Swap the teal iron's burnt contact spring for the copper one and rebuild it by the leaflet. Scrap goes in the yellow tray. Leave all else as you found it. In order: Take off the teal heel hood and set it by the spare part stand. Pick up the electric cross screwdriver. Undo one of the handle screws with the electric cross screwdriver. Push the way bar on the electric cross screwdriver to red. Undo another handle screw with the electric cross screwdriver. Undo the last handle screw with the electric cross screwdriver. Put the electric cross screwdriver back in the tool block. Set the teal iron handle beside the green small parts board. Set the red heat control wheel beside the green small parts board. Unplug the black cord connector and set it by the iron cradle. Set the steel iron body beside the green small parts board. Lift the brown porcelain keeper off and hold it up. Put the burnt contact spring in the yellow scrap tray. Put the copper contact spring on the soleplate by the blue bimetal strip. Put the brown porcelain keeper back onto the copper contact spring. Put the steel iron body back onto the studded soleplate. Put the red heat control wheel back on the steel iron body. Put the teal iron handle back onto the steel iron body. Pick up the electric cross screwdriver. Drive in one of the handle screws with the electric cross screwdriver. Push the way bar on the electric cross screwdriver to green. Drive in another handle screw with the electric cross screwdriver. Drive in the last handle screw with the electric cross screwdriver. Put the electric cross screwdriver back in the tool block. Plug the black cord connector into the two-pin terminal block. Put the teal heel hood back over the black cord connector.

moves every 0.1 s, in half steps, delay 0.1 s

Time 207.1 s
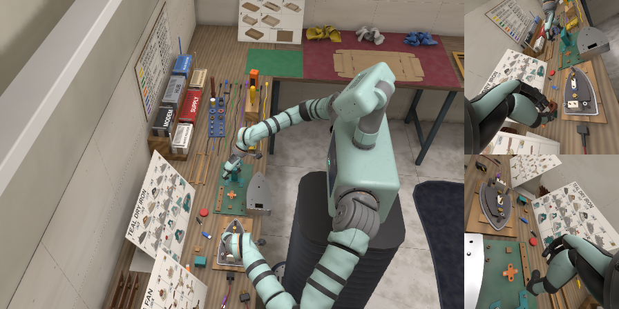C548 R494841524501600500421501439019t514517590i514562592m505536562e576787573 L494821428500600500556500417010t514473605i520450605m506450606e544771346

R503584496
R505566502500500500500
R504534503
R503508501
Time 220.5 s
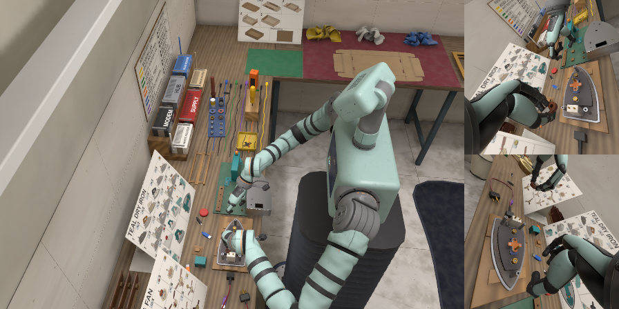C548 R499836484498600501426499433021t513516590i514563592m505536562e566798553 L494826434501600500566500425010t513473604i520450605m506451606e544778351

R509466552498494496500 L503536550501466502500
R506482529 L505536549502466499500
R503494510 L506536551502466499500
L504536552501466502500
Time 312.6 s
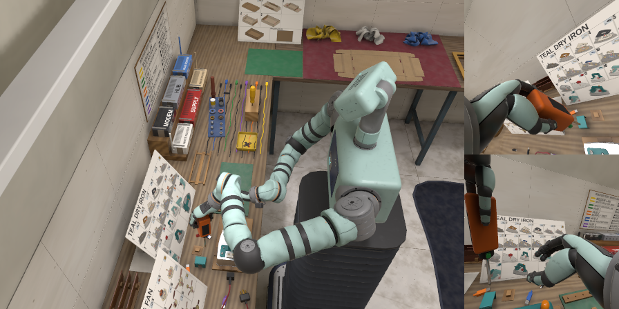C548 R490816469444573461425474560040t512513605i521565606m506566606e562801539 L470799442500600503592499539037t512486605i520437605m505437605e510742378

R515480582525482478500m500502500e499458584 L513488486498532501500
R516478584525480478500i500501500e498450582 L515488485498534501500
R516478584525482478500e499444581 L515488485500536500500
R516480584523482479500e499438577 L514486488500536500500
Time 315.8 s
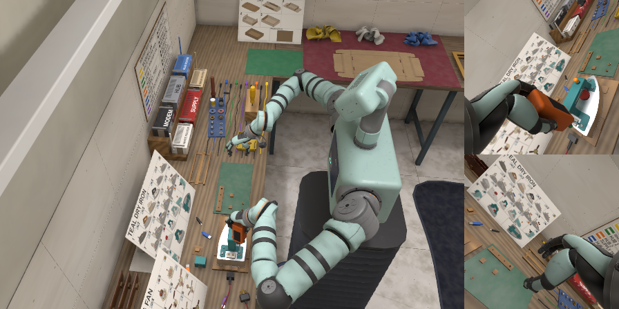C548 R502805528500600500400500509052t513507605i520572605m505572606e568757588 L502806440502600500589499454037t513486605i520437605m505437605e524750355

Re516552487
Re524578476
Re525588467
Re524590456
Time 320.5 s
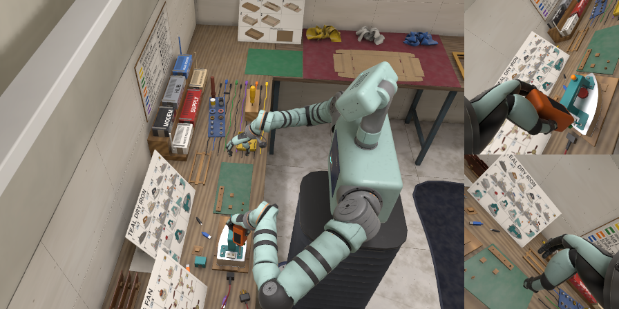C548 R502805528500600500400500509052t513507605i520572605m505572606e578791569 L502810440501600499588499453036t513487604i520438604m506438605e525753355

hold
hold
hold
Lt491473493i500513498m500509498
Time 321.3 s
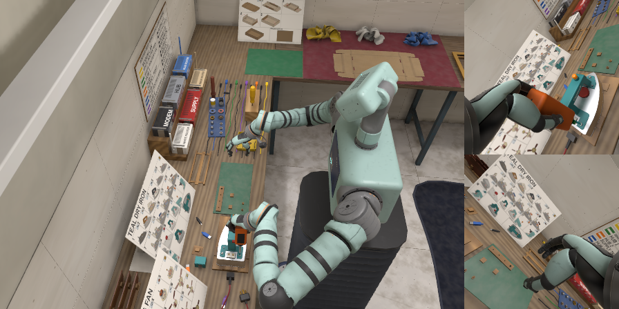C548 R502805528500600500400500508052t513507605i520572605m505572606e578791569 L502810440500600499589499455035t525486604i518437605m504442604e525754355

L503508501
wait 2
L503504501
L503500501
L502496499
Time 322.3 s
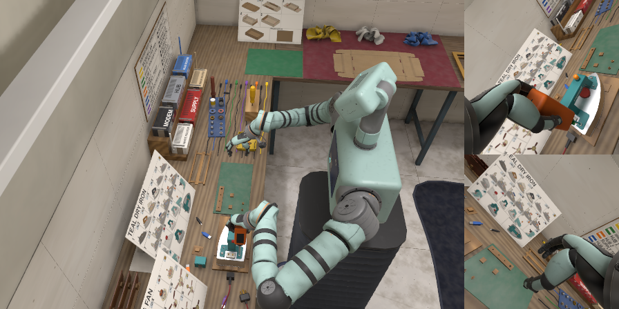C548 R502805528500600500400500509052t513507605i520572605m505572606e578791570 L502810440501600499593499462036t522486604i519436605m505440605e524754357

L504494500500474500500
L503494501500472500500t485473492i500512498
L502494499500470500500
L504494498500470500500
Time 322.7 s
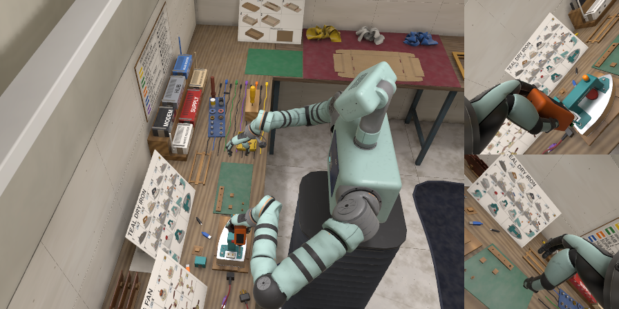C548 R502805529500600500400500509052t513507605i520572605m505572606e578791570 L502810440501600500599499486037t513486605i521436605m507438605e522758363

L504494498500472500500
L504494498500472500500t493475492m499513496
L504492498498472501500
L504490498497482499500t499476493i499510498m498514496
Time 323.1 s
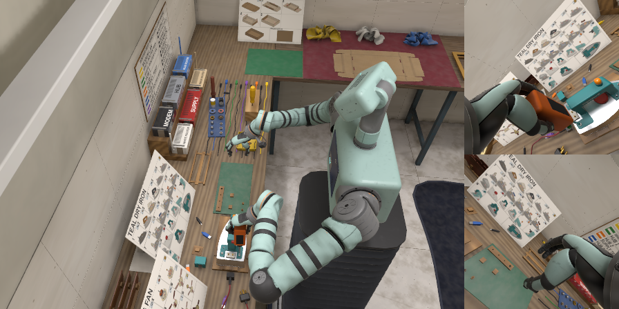C548 R502805528500600500400500509052t513507605i520572605m505572606e578791570 L502810440501600500600499507036t506485604i521438605m507436605e520760367

L502488499
L503486501t504476494m498515495
L506488499t507476494m498516495
Lt510477495
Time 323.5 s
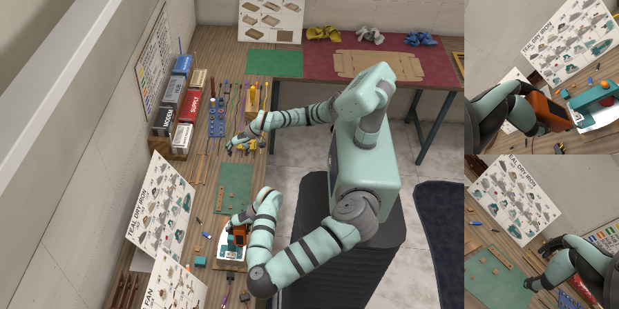C548 R502805528500600500400500508052t513507605i520572605m505572606e578791570 L502809440501600500599499515035t500484603i522439605m507436605e518759369

hold
L500496500t509476494i498509498
Lt509475494
hold
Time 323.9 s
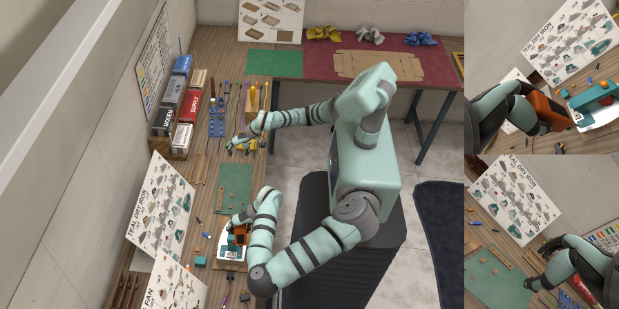C548 R502805528500600500400500508052t513507605i520572605m505572606e578791570 L503809440501600499599499515036t505485604i522438605m507436605e518759369

hold
Lt506474493
hold
L501482497
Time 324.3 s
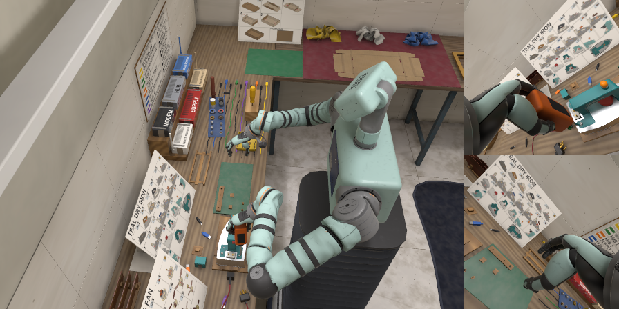C548 R502805528500600500400500509052t513507605i520572605m505572606e578791570 L503808440501600499599499515036t509486604i521438605m507437605e518759369

L497458499500502500500t505474493i498511497
L489456501501512502500
L479474502500526500500
L472488503500534500500
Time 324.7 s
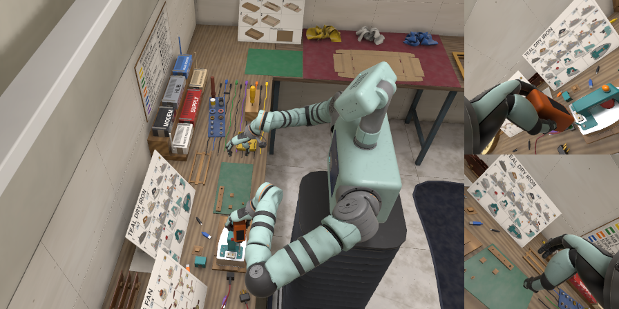C548 R502805528500600500400500508052t513507605i520572605m505572606e578791570 L500802440501600499600499508037t512486604i520437605m507437605e518755367

L470494502500538500500
L468496503503538501500
L468496503503538501500
L470496502500538500500
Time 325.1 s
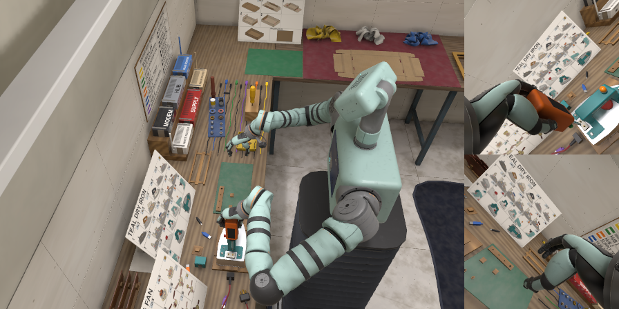C548 R502805528500600500400500508052t513507605i520572605m505572606e578791570 L494802441501600499599499483037t512486604i520437605m506437605e521755362

L468496503501536502500
L474502502501530502500
L482516500500522500500
L491518500502512499500
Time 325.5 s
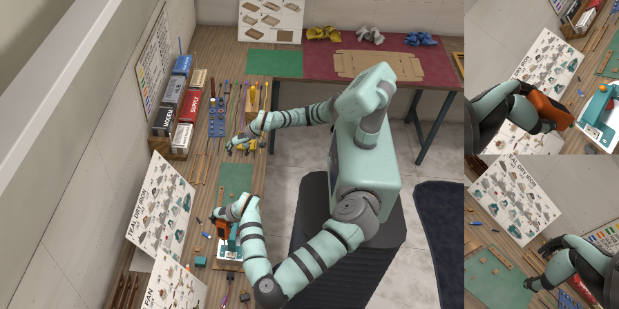C548 R502805528500600500400500508052t513507605i520572605m505572606e578791570 L487803441501600499590499456037t512486604i520437605m506438605e523754359

Lt504474493
hold
L503496501501500502500
L503496501
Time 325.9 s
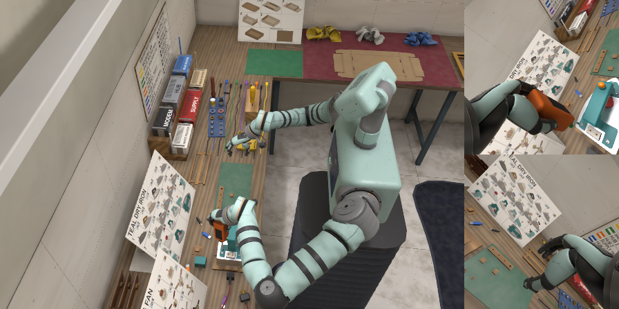C548 R502805528500600500400500508052t513507605i520572605m505572606e578791570 L486805441501600499588499453037t514486605i520437605m506438605e524755358

hold
hold
hold
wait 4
L502500499498502501500t501474493i499512498
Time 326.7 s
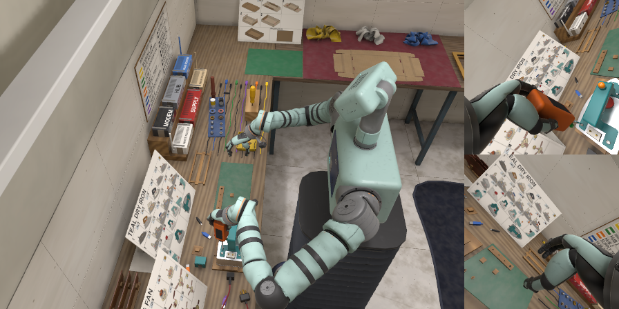C548 R502805528500600500400500508052t513507605i520572605m505572606e578791570 L486805442501600500588499453037t514486605i520437605m506438605e524755358

L500504500
L500504500
L500506500498502501500
L502506499
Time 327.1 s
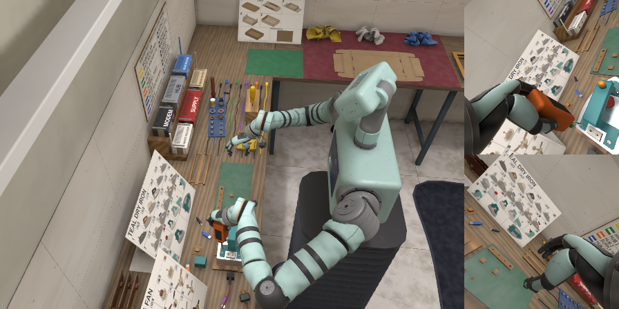C548 R502805528500600500400500509052t513507605i520572605m505572606e578791570 L485807442500600498588499452037t514486605i520437605m506438605e524756359

L502504499
L503504501
L504504500e498498501
L504508498
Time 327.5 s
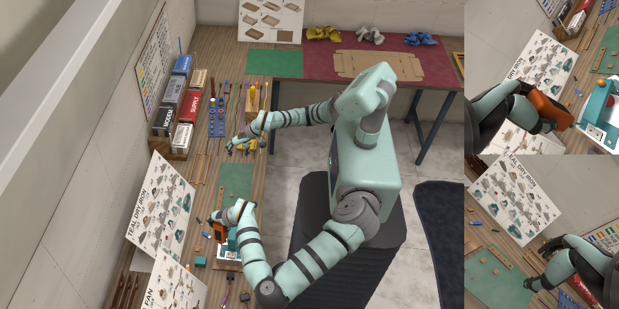C548 R502805528500600500400500508052t513507605i520572605m505572606e578791570 L485808442500600498587499452037t514486604i520437605m506438605e524757359

L501512497
L501514497
L501516497
L503516496
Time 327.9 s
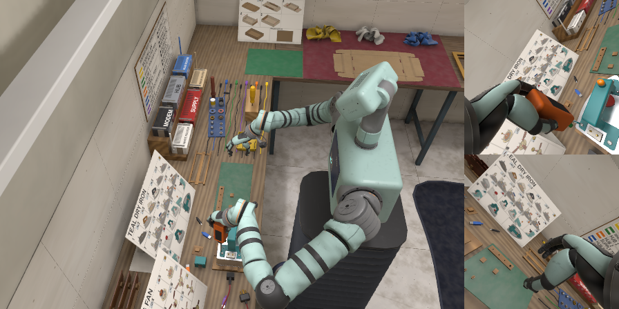C548 R502805529500600500400500508052t513507605i520572605m505572606e578791569 L485809442499600498587500452036t514487604i520438605m506439605e524757359

L503516496
hold
hold
hold
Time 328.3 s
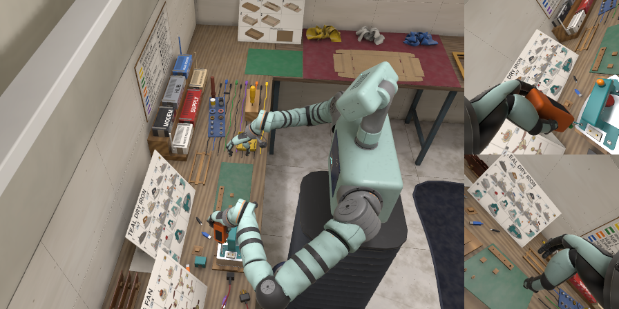C548 R502805528500600500400500508052t513507605i520572605m505572606e578791569 L485809442499600498588500452036t514487604i520438605m506439604e524757359

hold
hold
hold
L501514497
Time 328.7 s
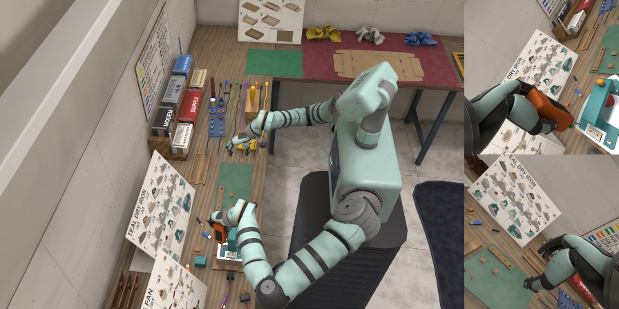C548 R502805528500600500400500509052t513507605i520572605m505572606e578791569 L485809442500600498588500452036t514487604i520438605m506439604e524757359

hold
L503514496
hold
hold
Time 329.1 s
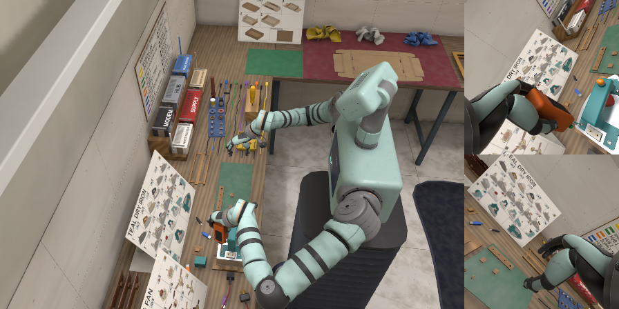C548 R502805528500600500400500509052t513507605i520572605m505572606e578791569 L485809442500600498588499452036t514487604i520438605m506439604e524757359

L501514497
hold
L503514496
hold
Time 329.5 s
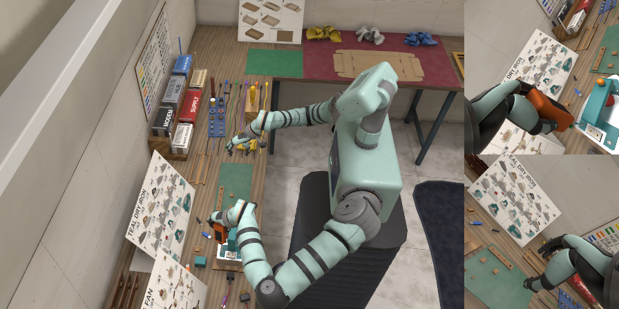C548 R502805528500600500400500509052t513507605i520572605m505572606e578791569 L485810442500600498588499452036t514487604i520438605m506439604e524757359

hold
hold
L501514497
hold
